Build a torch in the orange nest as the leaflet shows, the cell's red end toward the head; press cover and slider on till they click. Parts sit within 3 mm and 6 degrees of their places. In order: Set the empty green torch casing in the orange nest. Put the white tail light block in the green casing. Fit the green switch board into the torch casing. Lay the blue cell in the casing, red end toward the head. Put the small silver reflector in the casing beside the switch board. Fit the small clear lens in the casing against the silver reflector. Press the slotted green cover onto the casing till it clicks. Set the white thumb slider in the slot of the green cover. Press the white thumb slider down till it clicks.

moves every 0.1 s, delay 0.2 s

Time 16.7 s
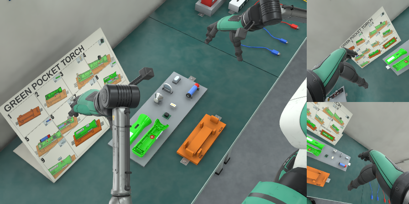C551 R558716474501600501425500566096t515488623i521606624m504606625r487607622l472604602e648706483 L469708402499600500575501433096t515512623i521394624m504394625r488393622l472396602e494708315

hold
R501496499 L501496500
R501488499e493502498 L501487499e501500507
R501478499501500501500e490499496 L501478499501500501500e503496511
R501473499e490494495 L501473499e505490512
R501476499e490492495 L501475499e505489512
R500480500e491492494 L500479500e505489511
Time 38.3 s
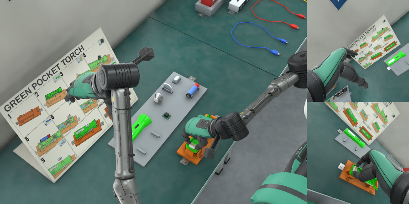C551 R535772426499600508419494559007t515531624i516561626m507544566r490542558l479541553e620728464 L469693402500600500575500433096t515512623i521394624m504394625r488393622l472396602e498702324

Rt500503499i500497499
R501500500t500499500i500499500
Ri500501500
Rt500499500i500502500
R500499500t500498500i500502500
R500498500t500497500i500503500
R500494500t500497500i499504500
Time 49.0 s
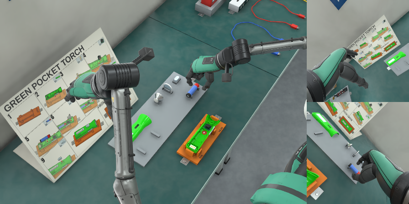C551 R542769485494600502408494538019t515523625i515571625m506543574r490540566l478539559e652711476 L469693402500600500575500433096t515512623i521394624m504394625r488393622l472396602e498702324

hold
hold
hold
hold
R497505499500501499500t500506500i500495500e495499501
R495509497
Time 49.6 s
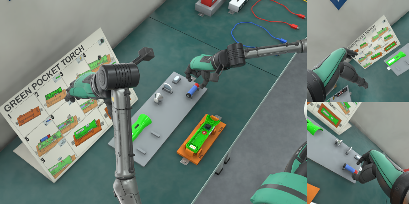C551 R542771489495600503417494556019t515523625i515571625m506543574r490540566l478539559e649713476 L469693402500600500575500433096t515512623i521394624m504394625r488393622l472396602e498702324

R495512497500501499500t500505500i500495500
R496514497500501499500t499505500i500495500
R498513499i500495500
R499509499t500505500i501495500
R500504500t500505500i500495500
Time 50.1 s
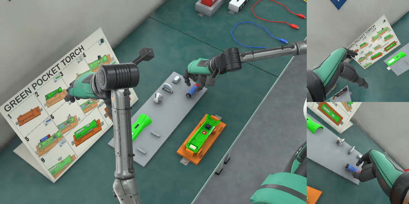C551 R540776488496600503418495557010t515530625i515566625m506543574r490540566l478539559e646715476 L469693402500600500575500433096t515512623i521394624m504394625r488393622l472396602e498702324

R500502500t501500500i500495500
Rt500503499i500499500
Rt501508497i501495498m500500499
Rt501513497i501492497m500500497r500500497l501501498
Rt502514496i502489496
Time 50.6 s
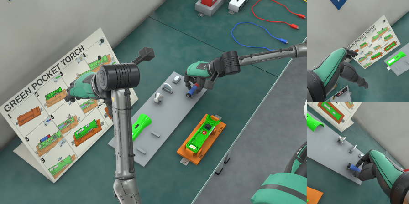C551 R539779488496600503418495557005t515531625i515560626m506543574r490540566l478539559e645716475 L469693402500600500575500433096t515512623i521394624m504394625r488393622l472396602e498702324

Rm500500497r500500497l501501497
Rt501513496m500500497r500500497
R500500500m500500497l500500498
R500499500m500500497r500500497l500500498
R500497500
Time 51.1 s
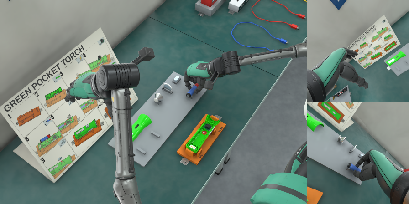C551 R540779488496600503418495557003t515533625i516559625m507544570r490540562l479540556e645716475 L469693402500600500575500433096t515512623i521394624m504394625r488393622l472396602e498702324

R500494500m500500497r500501497l500501498
R499491500
R499487500m500500497r500501498l500501498
R500483499
R501483493m500501498r500501499
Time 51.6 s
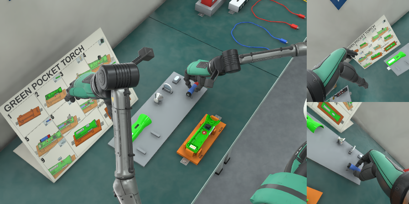C551 R539776488496600503418495557003t515533624i516560625m507544566r490541558l478541553e646715475 L469693402500600500575500433096t515512623i521394624m504394625r488393622l472396602e498702324

R501485485
R502488470
R503490457m500500499r499501499l500501499
R503495447e494503499
R504498443
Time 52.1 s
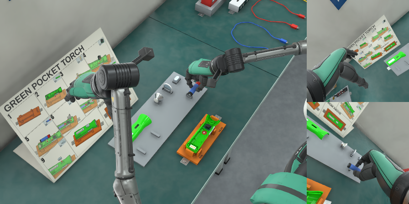C551 R540769479496600504418495557004t514533624i516560625m507545563r490542557l478541552e647713476 L469693402500600500575500433096t515512623i521394624m504394625r488393622l472396602e498702324

R504499441
R504500441
R503500445500499499500
R503500451
R503500464e483507494
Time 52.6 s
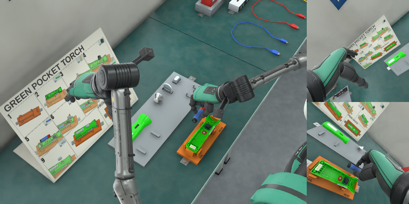C551 R542768450496600504418494557004t514533624i516560625m507545563r489543556l478542551e641718474 L469693402500600500575500433096t515512623i521394624m504394625r488393622l472396602e498702324

R502500477
R501500490
R500500496
hold
hold
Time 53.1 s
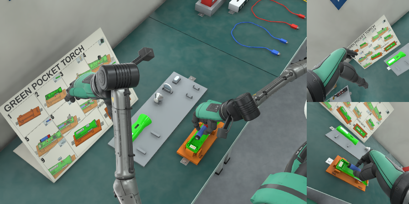C551 R543768436497600504418495557004t514533624i516560625m507545563r489543556l478542551e634722471 L469693402500600500575500433096t515512623i521394624m504394625r488393622l472396602e498702324

hold
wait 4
R501502500499500501500
R501505500498500501500
R501507499498500502500
R500507499
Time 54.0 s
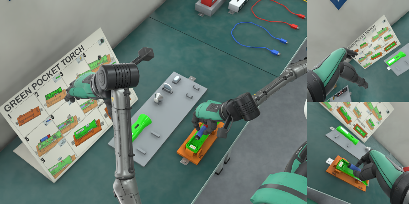C551 R543768436496600503418495557004t514533624i516560625m507545563r489543556l478542551e634722471 L469693402500600500575500433096t515512623i521394624m504394625r488393622l472396602e498702324

R500506499499500501500t503512496r500501500
R500504500
R500503500
R500501500
hold
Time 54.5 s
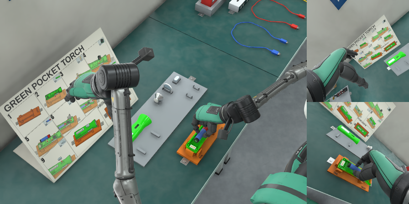C551 R543772436494600501418495557004t516533624i516560625m507545563r490543556l478542551e636724471 L469693402500600500575500433096t515512623i521394624m504394625r488393622l472396602e498702324

hold
R500500500t501506498i501494498
R500501500t499500500i500499500
Rt500499500i500501500
Rt500499500i500502500
R500498500t501498500i500502500
R500497500t500496500i499504500m500500502r500499501l500499501
